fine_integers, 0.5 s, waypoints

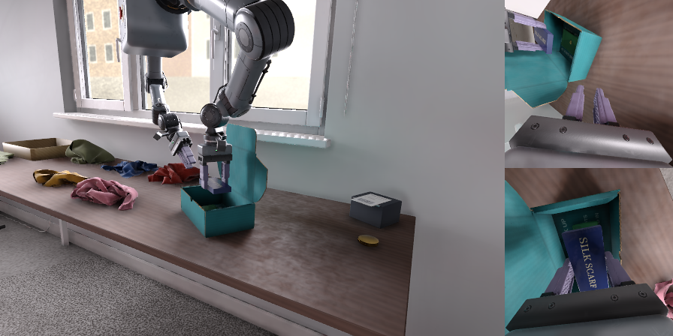R 136 -241 124, 0 0 -100, -100 -7 0, 57. L 125 26 132, 25 -68 -69, -21 66 -72, 22. Base. Camera -150 -1093 387, 42 88 -23, 90 -43 4
13613,-24064,12419,-22937,21423,-47,5656,12468,2625,13203,-4423,27274,-11547,2163,0,0,0

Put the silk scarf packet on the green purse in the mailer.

13549,-22337,10869,-22847,21556,-20,5439,12414,2585,13202,-4423,27279,-11561,2163,-4,-7,0
